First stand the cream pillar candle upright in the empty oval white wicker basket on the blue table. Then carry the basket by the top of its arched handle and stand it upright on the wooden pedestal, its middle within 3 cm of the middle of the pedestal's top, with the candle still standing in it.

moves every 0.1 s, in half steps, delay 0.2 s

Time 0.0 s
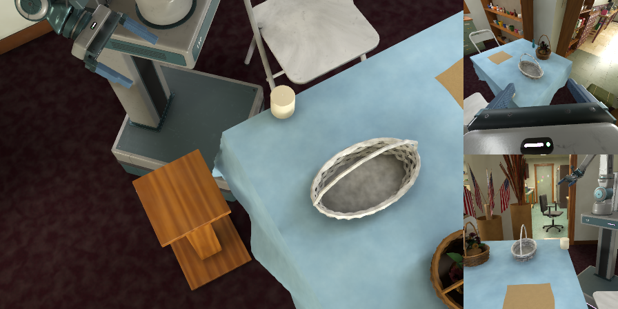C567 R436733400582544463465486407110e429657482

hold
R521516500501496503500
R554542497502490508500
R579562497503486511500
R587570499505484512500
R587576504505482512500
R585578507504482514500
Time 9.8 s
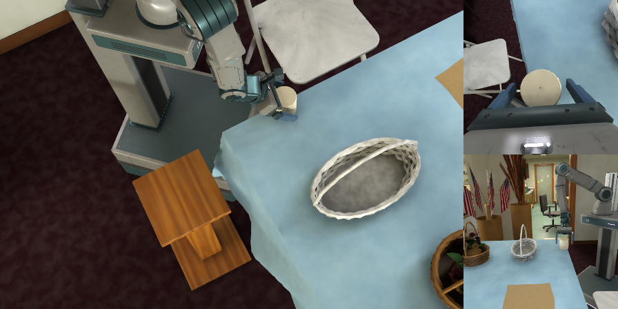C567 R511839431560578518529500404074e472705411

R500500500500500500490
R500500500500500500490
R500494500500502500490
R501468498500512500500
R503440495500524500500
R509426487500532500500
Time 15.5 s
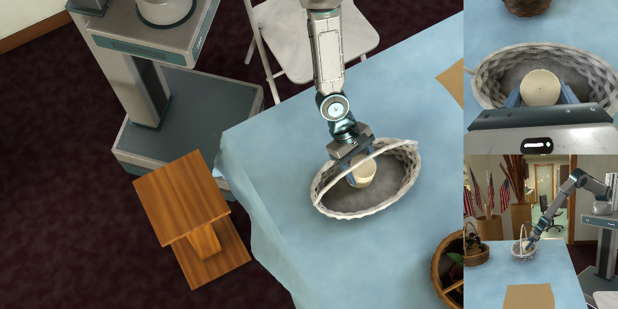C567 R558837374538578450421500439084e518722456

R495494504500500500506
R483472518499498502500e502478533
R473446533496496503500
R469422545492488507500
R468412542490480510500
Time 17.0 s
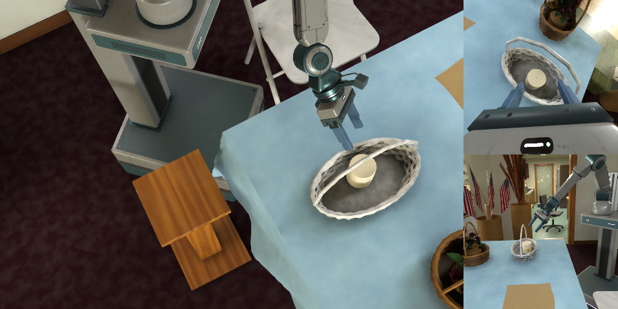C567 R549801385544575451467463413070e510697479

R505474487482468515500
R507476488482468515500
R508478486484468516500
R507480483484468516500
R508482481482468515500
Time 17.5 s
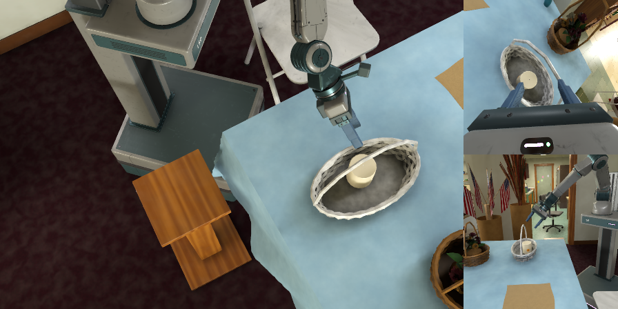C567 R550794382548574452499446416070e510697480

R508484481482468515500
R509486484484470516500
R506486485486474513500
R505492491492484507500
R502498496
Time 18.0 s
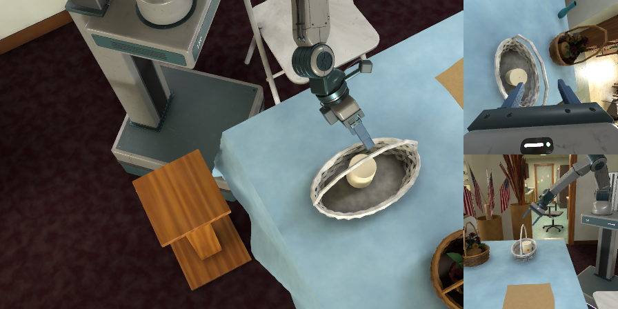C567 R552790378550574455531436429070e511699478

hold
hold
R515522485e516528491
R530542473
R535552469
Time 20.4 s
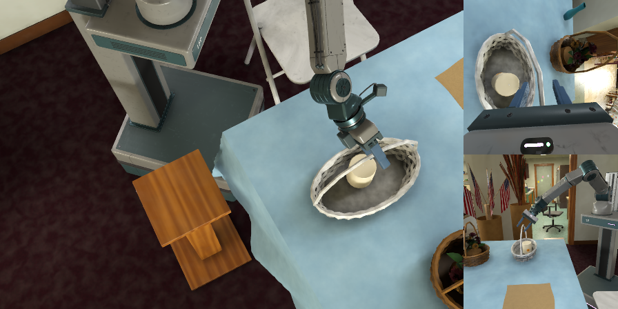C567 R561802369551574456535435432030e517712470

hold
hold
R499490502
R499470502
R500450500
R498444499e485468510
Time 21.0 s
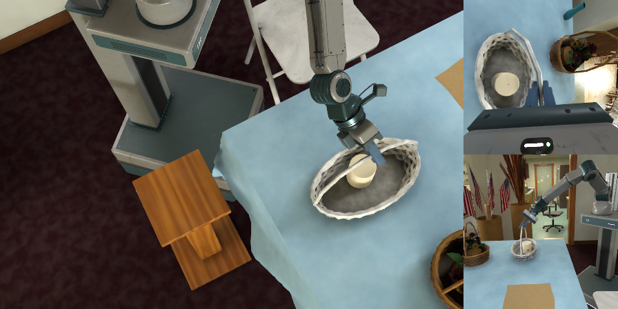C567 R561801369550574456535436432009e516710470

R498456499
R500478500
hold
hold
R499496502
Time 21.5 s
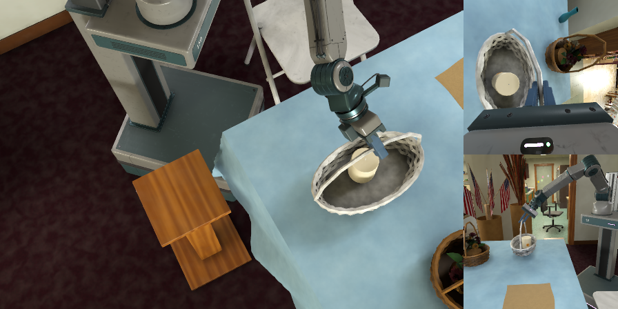C567 R561792369551574456535435432009e514706471

R487496502
R469496503500502500500
R446498503500504500500
R430498503500504500500
R412498502500504500500e491484504
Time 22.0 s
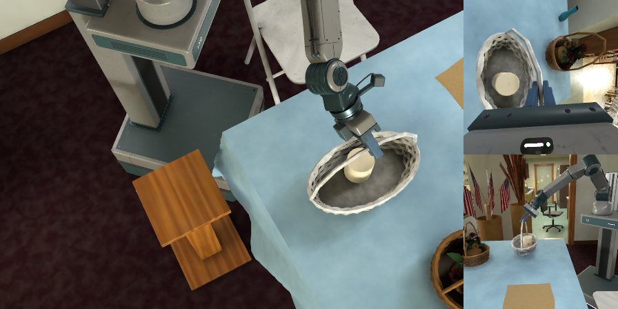C567 R555791370550574455534435432009e513703472

R398498504500506500500
R390500506501506503500
R388500505501506503500
R386498504500506500500e487486486
R388498505500506500500
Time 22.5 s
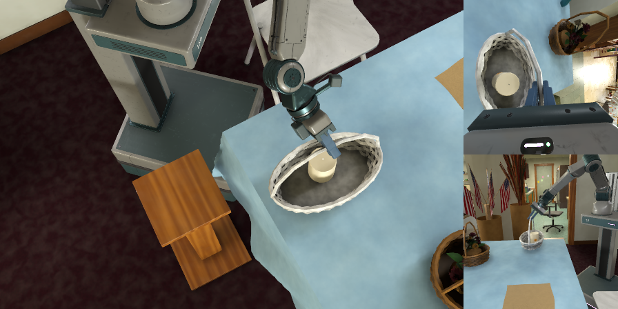C567 R529791370548574453531435430009e509698471

R387498507500508500500
R386498504500508500500
R386500504502506501500e485494460
R386498504502506501500
R388500505500506500500
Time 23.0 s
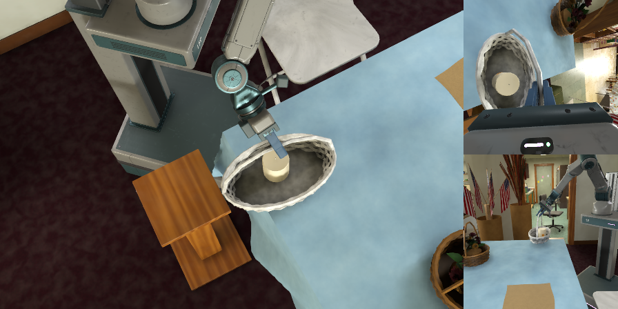C567 R499791371545574450527435429009e506695464

R388498505499506502500
R388498505499506502500e473502440
R388498505500506500500
R386502504500508500500
R386504504500508500500
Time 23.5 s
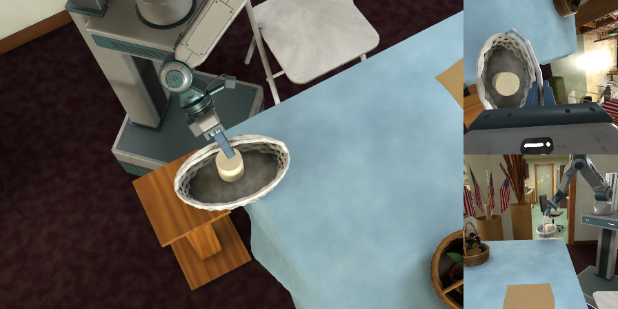C567 R469791373542574447523435428009e499695448

R388508505500506500500e453518415
R388514505502506501500
R398532504501506503500
R414552503499504502500
R443572503500504500500e461570417
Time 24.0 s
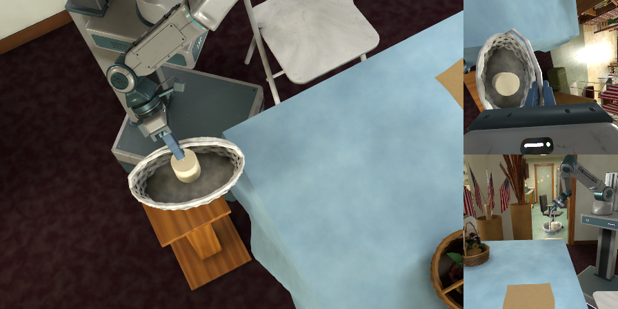C567 R440796373539574445519435426009e486700425

R474582502e480578437
R495582502
R502574501
R499562502
R499550502
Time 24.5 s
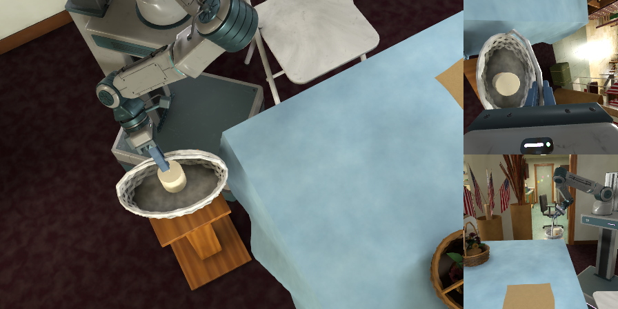C567 R433816374538574444518435426009e479718409

R499538502
R502526501
R499516502
R499506502
hold
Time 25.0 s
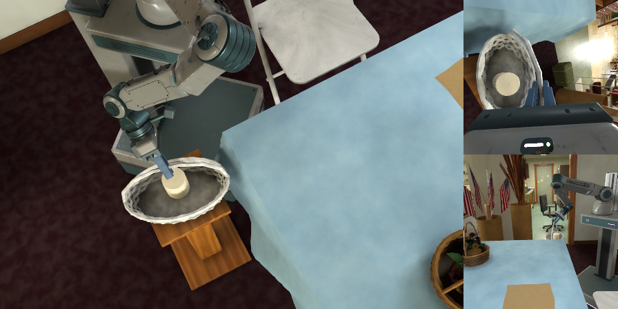C567 R433826374538574444517435426009e478726405

hold
R500498500
hold
R500498500500500500500
hold
R500498500498500499526
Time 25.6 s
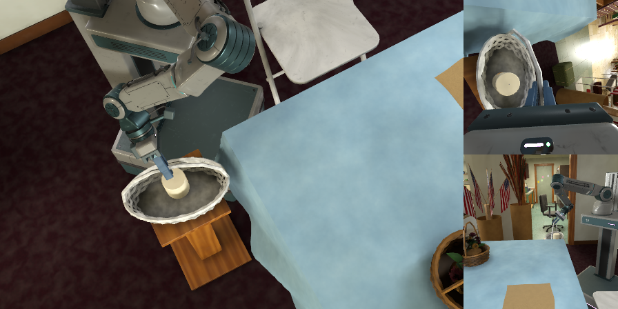C567 R433826374538574445517435426009e478726405

hold
hold
hold
R499500502500500500535
R492484514
R480462532502500501500
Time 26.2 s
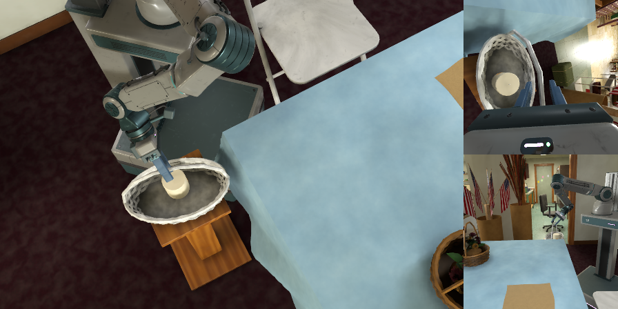C567 R433826373539573444517435426050e478726404

R470436547
R465420552e480444512
R468414546e481442517
R474418538e486440522
R487444525
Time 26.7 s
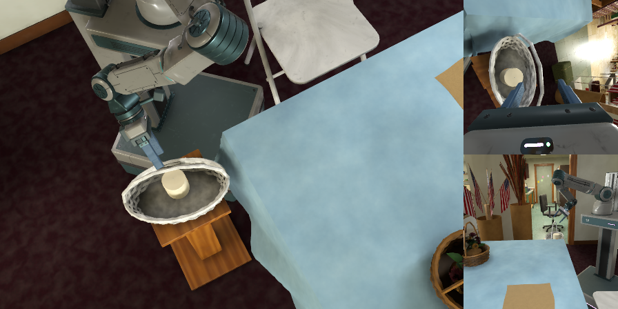C567 R426812383538574444517435426070e474714407

R494476511
hold
hold
hold
hold
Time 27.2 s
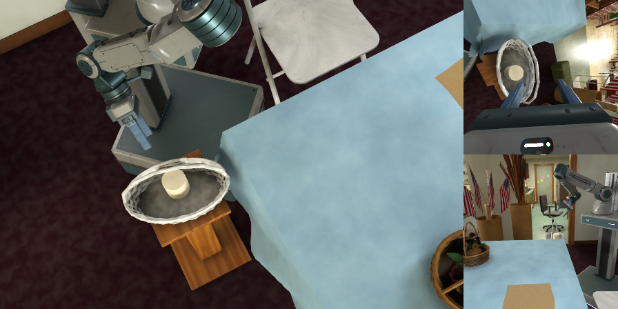C567 R423802388538574445518435426070e473708409

hold
hold
hold
hold
hold
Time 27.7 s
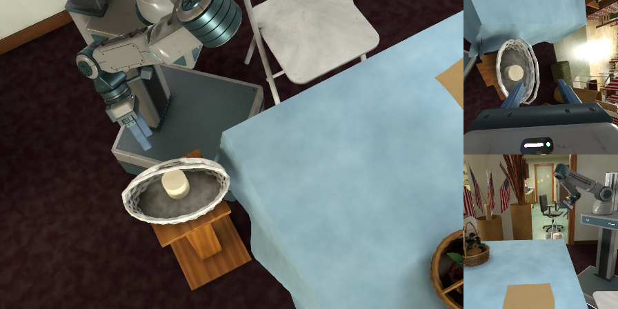C567 R423802388538574445518435426070e473708409

hold
hold
hold
hold
hold
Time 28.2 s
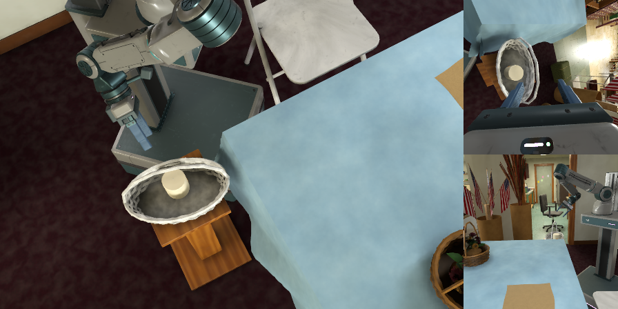C567 R423802388538574445518435426070e473708409

done
